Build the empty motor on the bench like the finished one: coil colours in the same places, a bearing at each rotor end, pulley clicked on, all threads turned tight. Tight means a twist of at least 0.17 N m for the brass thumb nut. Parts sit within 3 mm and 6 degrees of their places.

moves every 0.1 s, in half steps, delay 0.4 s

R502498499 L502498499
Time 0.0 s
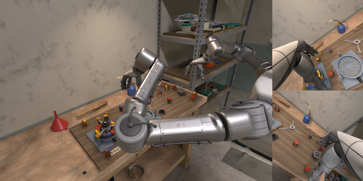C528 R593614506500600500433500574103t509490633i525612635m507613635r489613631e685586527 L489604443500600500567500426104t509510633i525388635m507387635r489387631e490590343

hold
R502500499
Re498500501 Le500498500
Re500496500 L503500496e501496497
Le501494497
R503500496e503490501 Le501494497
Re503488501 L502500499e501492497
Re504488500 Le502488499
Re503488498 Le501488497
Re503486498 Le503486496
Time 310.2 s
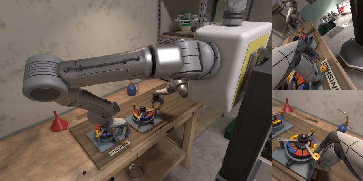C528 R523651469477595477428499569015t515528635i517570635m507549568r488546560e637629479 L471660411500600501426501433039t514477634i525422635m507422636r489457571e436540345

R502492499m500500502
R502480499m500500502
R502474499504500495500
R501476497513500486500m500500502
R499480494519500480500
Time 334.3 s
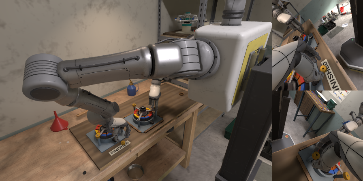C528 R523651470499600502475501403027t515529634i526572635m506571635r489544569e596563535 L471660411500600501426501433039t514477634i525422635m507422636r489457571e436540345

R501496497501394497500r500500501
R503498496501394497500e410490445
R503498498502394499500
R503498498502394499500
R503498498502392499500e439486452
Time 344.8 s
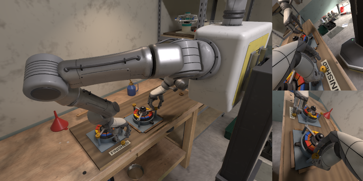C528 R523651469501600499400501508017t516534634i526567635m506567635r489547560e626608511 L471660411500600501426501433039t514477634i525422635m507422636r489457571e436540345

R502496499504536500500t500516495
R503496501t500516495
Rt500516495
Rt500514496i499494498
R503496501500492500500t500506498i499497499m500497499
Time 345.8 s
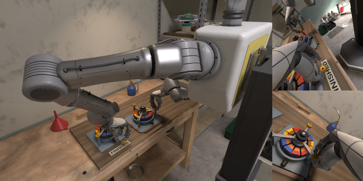C528 R523651469500600500440500580018t516532634i525567635m506566635r489547560e616631476 L471660411500600501426501433039t514477634i525422635m507422636r489457571e436540345

R503496501498388501500m500503500
R502496499498388501500m500502500
R503496496497386499500i500501500m500503500r500498504
R502496499496388500500i500502500r500497507
R501496502496390500500r501497507
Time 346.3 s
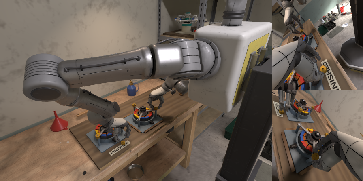C528 R523651469500600501400500510023t515530634i526569635m507569635r489547560e625617502 L471660411500600501426501433039t514477634i525422635m507422636r489457571e436540345

R502494503497392499500r500499506
R502496503499394498500r500500504e367368528
R501494502499396498500
R503494496499392498500
R503494496499388498500r500500501
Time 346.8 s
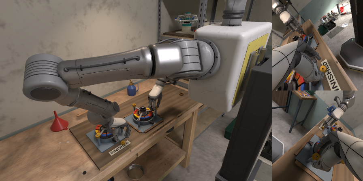C528 R523651469499600501440501420026t515529634i526572635m507572635r489543567e612580531 L471660411500600501426501433039t514477634i525422635m507422636r489457571e436540345

R503496496498386497500
R503496496501386497500t500499500e396500448
R503498496501388497500
R502498499503388498500e407486444
R503498498503386498500
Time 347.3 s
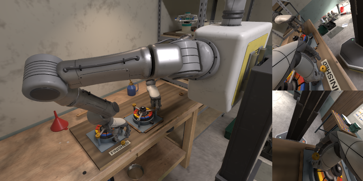C528 R523651469498600501533501406026t515529634i526572635m507572635r489544571e582562531 L471660411500600501426501433039t514477634i525422635m507422636r489457571e436540345

R503498498502386499500
R503498498502386499500e436480451
R503498501504386500500
R503498501503412498500
R503498498502456499500
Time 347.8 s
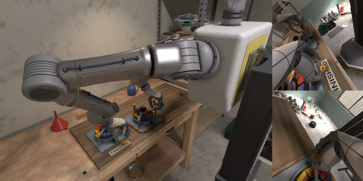C528 R523651469499600499598501480027t515528634i526572635m507572635r489544571e559560518 L471660411500600501426501433039t514477634i525422635m507422636r489457571e436540345

hold
R503498501
hold
R502498499500502500500t500503500i500499500m500497500
R503498496500508500500t501504500i500495500m500495500
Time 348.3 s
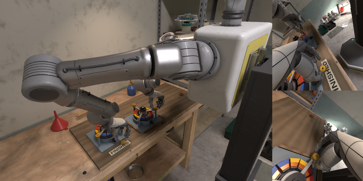C528 R523650469500600500588500548027t515528634i526572635m506572635r489544571e549556510 L471660411500600501426501433039t514477634i525422635m507422636r489457571e436540345

R503498498500514500500i500492500
R503498501500520500500t501503500i500497500m500495500
R503500501500542500500t500499500i500501500m500499500
R503500501501576502500t500506498i499499499m500497498r500500499
R503500501499600503500t501513496i499495498m500495497r500500497e542516534
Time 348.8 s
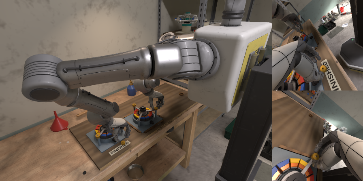C528 R523650468500600500589500545021t515531634i526569635m506569635r489544571e549556510 L471660411500600501426501433039t514477634i525422635m507422636r489457571e436540345

R504498500498610501500t501516496i499493498m500492497
R503498501498610501500t501514496r500500497
R504498500498610501500t501514496i499493498r500500497e572518547
R504498500498610501500t501514496r500500497
R504498500498610501500t501514496r500501497e588510547
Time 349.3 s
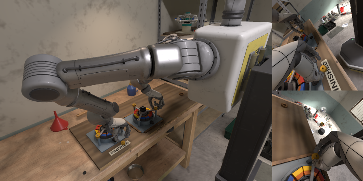C528 R523651469499600501599501485017t516534633i525568635m507567635r489544569e555559515 L471660411500600501426501433039t514477634i525422635m507422636r489457571e436540345

R504498500498610501500t501514496r500501497
R504498500499610503500t501514496r500501497e596500541
R503500501499610503500t501514496r500501497
R504500500497608504500t501514496e602524523
R503498498497606504500t500514496r500501498e625580504
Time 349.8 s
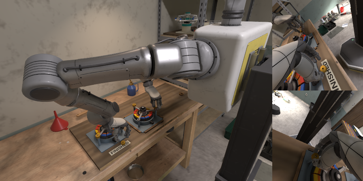C528 R523650469500600501539501408017t516534634i526567635m507567635r489544565e575562528 L471660411500600501426501433039t514477634i525422635m507422636r489457571e436540345

R503498498497606504500t500514496r500501499
R503500496500608504500t501514496
R503498496500610504500t501514496
R503498496500612504500t501515496
R501498497502614503500t501515496
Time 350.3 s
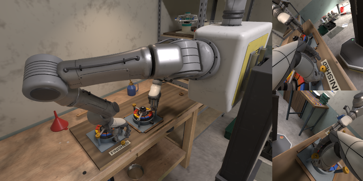C528 R523650469501600501444501417017t516534634i526567635m507567635r489546561e602569535 L471660411500600501426501433039t514477634i525422635m507422636r489457571e436540345

R501498497504612503500t501515495
R501498497504612503500t501515495
R501500497503612501500t501515495
R501498497503612501500t501516495e442582358
R501498497503592501500t501516495
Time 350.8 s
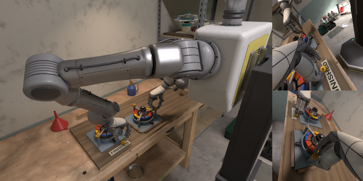C528 R523650469501600499400501503016t516534634i526567634m507566635r489546560e625606513 L471660411500600501426501433039t514477634i525422635m507422636r489457571e436540345

R501498497504550500500t501516495
Rt501516495
R503498501t501515495i499495499
Rt501515495
R503498501500496500500t500509498i499497500m500496499
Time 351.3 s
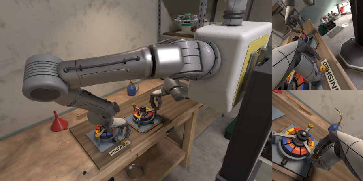C528 R523650468499600499441500580017t516533634i526566634m507566635r489546560e617630479 L471660411500600501426501433039t514477634i525422635m507422636r489457571e436540345

R503498501500486500500t500501500i500499500m500499500
R501498502500464500500t500499500i500500499m500501500e520480548
R503500501500430500500i500501499
R503500501500404500500t500500499m500501500e549434621
R503498501499394503500i500502500m500501500
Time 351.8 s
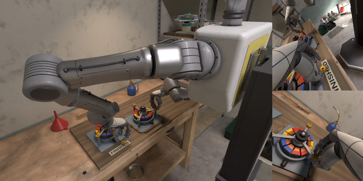C528 R523650469500600500441500580017t516533634i526567635m507567635r489546560e616631476 L471660411500600501426501433039t514477634i525422635m507422636r489457571e436540345

R504496500498392501500t500498500i500503500m500503500
R504496500498392501500i500502500e501382630
R502496499498394501500m500503499r500499502
R502496499497394499500i500502501m500502500r500498505
R502496499497392499500m500502500r500497507
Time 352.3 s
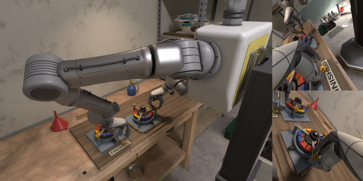C528 R523651469500600501402500519022t515530633i526568634m507568635r489546560e625618500 L471660411500600501426501433039t514477634i525422635m507422636r489457571e436540345

R501496502497394499500i500502501r500498507
R502496503496396497500r500499505e368346546
R502496503498398497500r500500503
R502494499499396498500
R503494496499394498500r500500501
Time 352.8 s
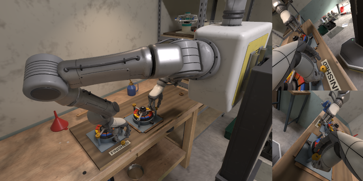C528 R523651468499600502430501428027t515529634i526572635m507572635r489544566e615585529 L471660411500600501426501433039t514477634i525422635m507422636r489457571e436540345

R502494495498392497500
R503496496498392497500
R503498496501408497500
R501502497502448499500
R501504497
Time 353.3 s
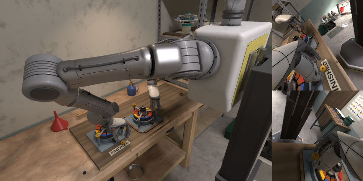C528 R523651469499600501517501402027t515529634i526572636m507573635r489543571e585560533 L471660411500600501426501433039t514477634i525422635m507422636r489457571e436540345

hold
hold
hold
hold
Rt500501500i500497500m500498500
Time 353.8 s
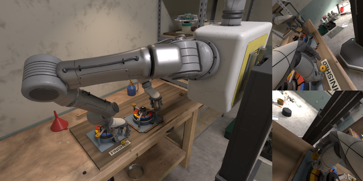C528 R522651468499600500564501423027t515529634i526572636m507573635r489543571e570562525 L471660411500600501426501433039t514477634i525422635m507422636r489457571e436540345

Rt500503501i500495500m500495500
Ri500494500
Rt501504500i500494500m500495500
Rt501505500i499500500m500495500
Rt500501499m500495500
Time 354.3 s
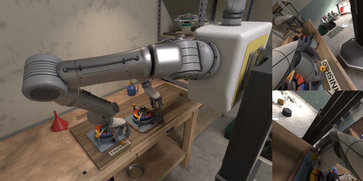C528 R522651468499600501564501423026t515529634i526571636m507572635r489543571e570562525 L471660411500600501426501433039t514477634i525422635m507422636r489457571e436540345

Rt500505498i499494498m500499499
Rt502518494i499486496m499493496r500501498
Rt503528490i498482494m499488494r500500497
Rt503527491r500500497
R504498500500506500500t503530489i496482494m500488495r500500497 L505504502
R506500499500520500500t503533486i496480493m500487494r500500497e511498508 L507522505
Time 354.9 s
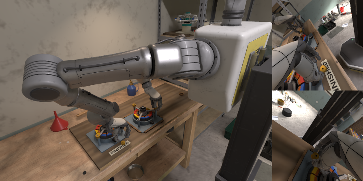C528 R522651468499600500564501423019t516532634i525569636m507566636r489543571e570562525 L471660411500600501426501433039t514477634i525422635m507422636r489457571e436540345

R507500501500538500500t504536484i496479492m499486493r500500497 L506534506498500501500
R507500501500558500500t504536484r500501497 L505536504
R505500502498570501500t504536483r500501497 L505528502
R507500501498576501500t504536483r500501497e563500527 L507514501
R506500499498574501500t504535484
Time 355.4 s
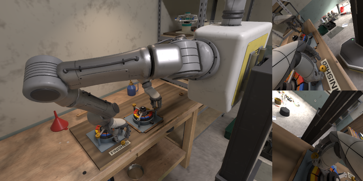C528 R522651468500600501559501420015t516534634i527566636m507564634r489544566e571562526 L471662412500600501426501433039t514477634i525422635m507422636r489457571e436542346

R506500499500566500500t504535484r500501498 L505498497
R505500497500552500500t504535484
R505500497499530503500t504535484r500502499
Rt504535484
Rt504535484
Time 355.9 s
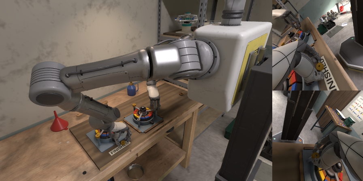C528 R522651469500600500503500400013t516535634i529565636m505563634r489545562e586561533 L471668412500600500426500433039t514477634i525422635m507422635r489457571e436547349

Rt503535484
Rt503535484i493480492
Rt503535484
Rt503535484 L505498502
Rt503535483 L506498503
Rt503535484i496479491m501485492 L506500503
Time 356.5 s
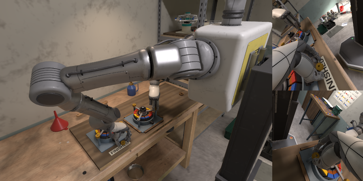C528 R523651469499600500480500402013t516535634i529565636m505564634r489547560e592562535 L471668412500600500426500433039t514477634i525422635m507422635r489457571e436547349

Rt503535484
Rt503535484 L504498500
Rt503535484
Rt501520493i497489496m501491496 Lt500497500i500503500m500503500
Rt500502500i500499500m500499500 Lt501495500i500505500m500505500
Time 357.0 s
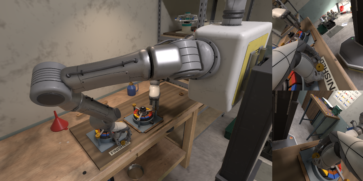C528 R523651469499600500480500402014t516535634i527565636m504565634r489547560e592562535 L472668413500600500426500433039t514477634i525422635m507422635r489457571e436547349

Rt500499500i500501500m500501500 Li500505500m500505500
Lt501496500i500505500m500505500
Ri499501500m500501500 Lt501496500i500505500m500505500
Rt500500499i499501500m500502500 Lt501496500i500505500m500505500
Rt500497499i500504499m499505500 Lt501495500i500505500m500505500
Rt499494499i499509499m501510500r500498505 Lt501495500i500505500m500505500
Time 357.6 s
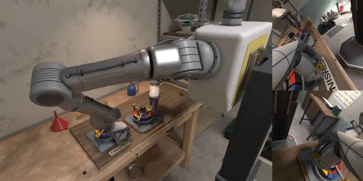C528 R523651469499600500480500402017t515532634i528566636m504565635r489547560e592562535 L472668413500600500426500433031t515473634i525427635m507427635r489457571e436547349

Rt498490500i499512500m501512501r500497507 Lt501495500i500505500m500505500
Rt499493501i499508501m502508501r500497507 Lt500499500i500501500m500503500
Rt499497501m502503501r500499506 Lt501491498i499504499m500503498r500500499
Ri499500500m501500500 Lt502483495i499507497m500506496r500500497
Rt500501500 Lt502477492i498510496m500509495
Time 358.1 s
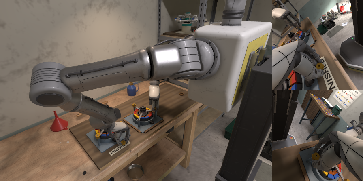C528 R523652469499600500479500402026t515529633i527571635m504571634r489546561e592562534 L471668413500600500426500433020t515470635i526434636m507434636r489457571e436547349

Rr500500501 Lt502479493r500500497
R502492499 L507490501t502479493i498511496m499510496r500500497
R503478501 L508470502500496500500t502480494r500500497
R505462509500508500500 L513448511501494502500t502480494r500499497
R506448527500524500500 L525428525501490502500t502479494r500499497
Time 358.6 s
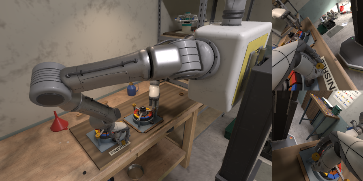C528 R523652469499600500479500402040t514522634i526579636m507579635r489544570e592562534 L471668413500600500426500433016t516468634i526435635m507436635r489457569e436547349

R506444547499536498500e550458520 L537422541500488500500t502479494r500499497
R506450565500542500500e559454520 L546430554500486500500t502479493r500499497
R505458575500544500500 L552442565502486499500t502479493
R504466578498544501500 L555452570502486499500t502479493r500499498
R504472578498544501500 L557462574502488499500t502480494r500498499
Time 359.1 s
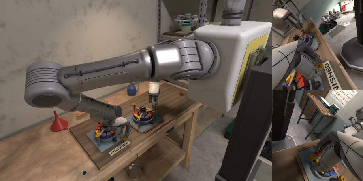C528 R523644471499600500472500404040t514522634i525579636m506579635r489544571e596557537 L473659415499600500429500430016t516468634i526435635m506436635r489456564e437544342

R507480578500542500500 L557474574502488499500t501480494
R505490571500538500500 L553488567502488499500t501480494
R504504553500530500500 L542504550500490500500t501479493
R504510532500520500500 L525512529501494502500t501479493
R502506512 L511508512t501479493
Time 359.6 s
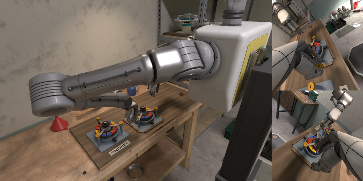C528 R524634491500600499436499423040t514522634i525579636m506579635r489544571e613548540 L486644432500600500438500422016t516468634i526435635m506436635r489454560e438553343

R502502499503502501500 Lt501479493
L502498495502500499500t501479493
Lt501480493
Lt501480493
L503500501t501480493
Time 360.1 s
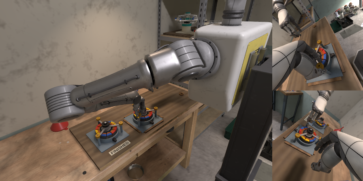C528 R524634503500600499420499440040t514522634i525579636m506579635r489544571e621548540 L495644444499600500444499417016t516468634i526435635m506436635r489453560e439566352

Lt501479494
L497510499t501480494
L493522499t501480494
L496518500t501479493
L499506498t501479493m500509496
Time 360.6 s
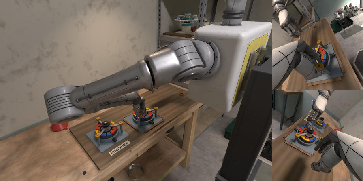C528 R524634503500600500420500440040t514522634i525579636m506579635r489544571e621549540 L495644444500600500444500417016t516468634i526435635m506436635r489453560e439566352

L501504497t501479493
L503510498t501479493
L503514498t501479493
L502512499t501479493
Lt501479493
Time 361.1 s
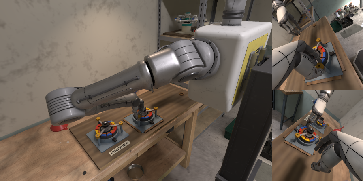C528 R524634503500600500420500440040t514522634i525579636m506579635r489544571e621549540 L494648444500600500444500417016t516468634i526435635m507436635r489453560e439568352

Lt501479494
Lt501479494
Lt501479494
L502502499500502500500t501479493i498510497
L503502501500514500500t501479493
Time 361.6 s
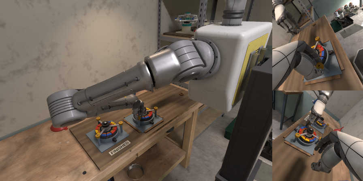C528 R524634503500600500420500440040t514522634i525579636m506579635r489544571e621549540 L494650444500600500444500417016t516468634i526435635m507436635r489453560e440569352

L503502501500530500500t501479493
L503502501498548501500t501478493
L504504500498562501500t501478493
L503504501498570501500t501479493
L500502500498572501500t501478493m500507497e500410628
L500502500498572501500t501478494e509478582
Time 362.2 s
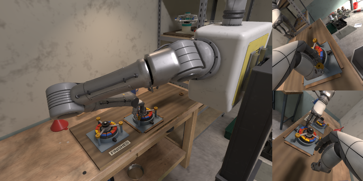C528 R524634503500600500420500440040t514522634i525579636m506579635r489544571e621549540 L494650444500600501432500427016t515468634i526436635m507436635r489453560e438565356

L502500499498576501500t501479493i498511496
L503500498497590499500t501479493
L503502498497602499500t501479493m499508497e524520589
L503500498498608501500t501479493
L503500498498610501500t501479493
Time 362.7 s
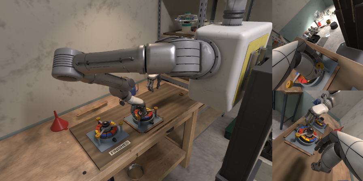C528 R525634503500600500420500440040t514522634i525579636m506579635r489544571e621549540 L494650444499600501402499482016t516468634i526435636m507436635r489453560e435545382

L503500498498610501500t501479493e542510596
L503500498498610501500t501479493
L503500496499610503500t501480494e546494587
L503500496499610503500t501480494
L501500497499610503500t501479493e541490566
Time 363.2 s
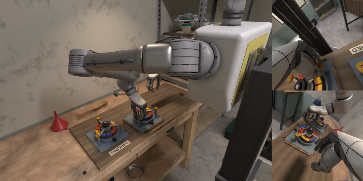C528 R524634503500600500420500440040t514522634i525579636m506579635r489544571e621549540 L495650444500600501428500569016t516468634i526435635m507436635r489453560e441549401

L501500497499610503500t501479493
L501500497501612502500t501479494
L499500498501612502500t500480494e532486542
L499500498501610502500t500480494
L500500500498604501500t500480493
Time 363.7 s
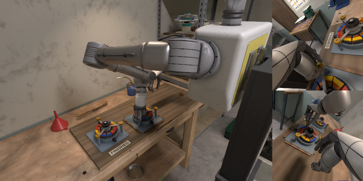C528 R524634503500600500420500440040t514522634i525579636m506579635r489544571e621549540 L494650443500600500519500598016t516467634i526435635m507436635r489453560e452547421

L502500499498570501500t500480493
Lt500480494i498512496
Lt500480494
L501500497502500499500t500480494
Lt500480494i497512496
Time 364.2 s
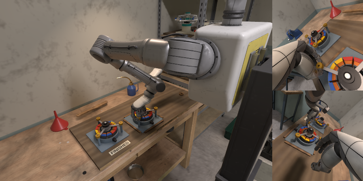C528 R524634503500600500420500440040t514522634i525579636m506579635r489544571e621549540 L494650443500600499592500540016t516467634i526435635m507436635r489453560e459543431

Lt500480494
R501498497 L502500499t500484495i498510497m500507498
L502500499500492500500t500494498i500504499m500503499
L503500501500478500500t500501500i501500500m500500499
L501502502500446500500m500500499
L501502502502414499500t500501500i500499500m500499500
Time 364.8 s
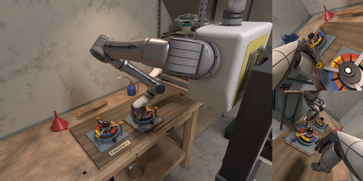C528 R524634503500600500420500440040t514522634i525579636m506579635r489544571e621549540 L494650443500600500594500535016t516467634i526435636m507436635r489453560e459543431

L502500499502398499500i499499500
L501498497500394500500t500502500i499497500m500499500
L501498497500394500500t499504500i499493499m500496499r500501503
L501498497499394498500t500502500m500495499r500501505
L500498496499394498500i499497500r500501506e466514448
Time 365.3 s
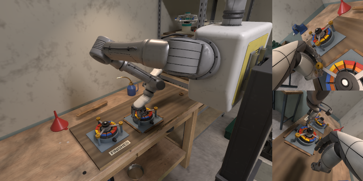C528 R524634503500600500420500440040t514522634i525579636m506579635r489544571e621549540 L494651444500600500575500566020t515469634i527434636m507432635r489453560e458545429

L500498496501394497500m500499500r500501506
L501498497502394499500r500502505e462508432
L500500496500394500500i500501500r500502504
L500498496499394498500e462504416
L498498497501394497500
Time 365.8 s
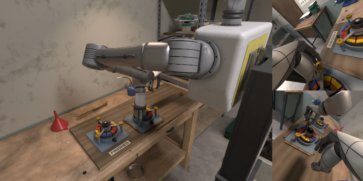C528 R524634503500600500420500440040t514522634i525579636m506579635r489544571e621549540 L494651444499600500488500599029t515472634i526427635m507427635r489454565e450549418

L500498496502394499500e468494410
L501498497502396499500
L499498498502400499500e480480427
L498498497502406499500
L501498497503414498500e489498431
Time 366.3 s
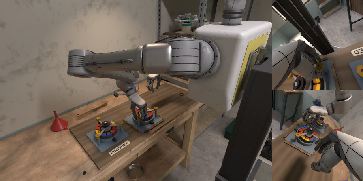C528 R524634503500600500420500440040t514522634i525579636m506579635r489544571e621548540 L494651444499600500412499547028t515472634i526428636m507427635r489457571e440550398

L505496497503420498500e496554397
L509496495503424496500
L506498494503418498500
L503500496503408501500
L501500497503398501500
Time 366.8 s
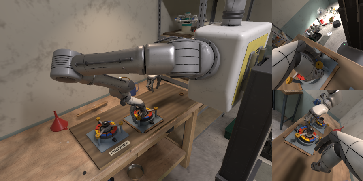C528 R524634503500600500420500440040t514522634i525579636m506579635r489544571e621549540 L493651444499600499408498462028t515472634i526428636m507427635r489457571e435546379

L499498498503394501500
L499498498504392503500
L500500500504392503500
L500500500501392502500
L502500499501394502500e606620539
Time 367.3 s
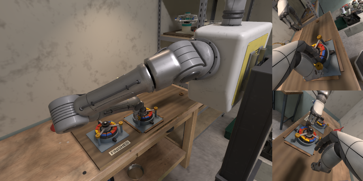C528 R524634503500600500420500440040t514522634i525579636m506579635r489544571e621549540 L495651444500600499462499408028t515472634i526428636m507427635r489457571e444577347

L503498498499420503500
L503498498499462503500
hold
hold
hold
